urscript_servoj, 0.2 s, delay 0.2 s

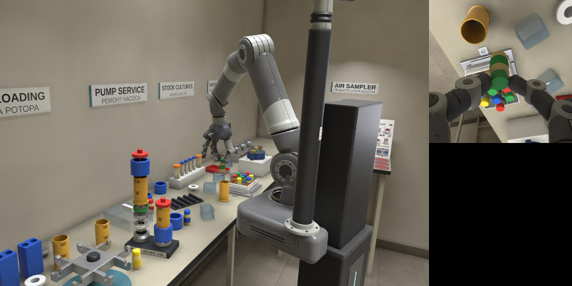R joints -6 21 -30 106 -16 58 -34, 548 -222 193, 3 -21 -98, 100 -5 4, 18, tips 0 -23 176, 30 96 176, 0 19 178, -30 95 177. Torso joints 696. Base. Camera -425 909 595, 66 -72 -22, -74 -68 3
servoj([-0.1045, 0.3674, -0.5240, 1.8504, -0.2709, 1.0091, -0.5941])
rq_move(224)
set_thumb([0.000, -0.023, 0.176])
set_index([0.030, 0.096, 0.176])
set_middle([0.000, 0.019, 0.178])
set_ring([-0.030, 0.095, 0.177])
set_torso([0.696])
set_base([0.000, 0.000, 0.0000])

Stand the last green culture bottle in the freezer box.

servoj([0.0764, 0.5135, -0.5848, 1.6846, -0.2017, 1.0925, -0.5565])
rq_move(249)
set_thumb([0.000, -0.014, 0.172])
set_middle([0.000, 0.005, 0.173])
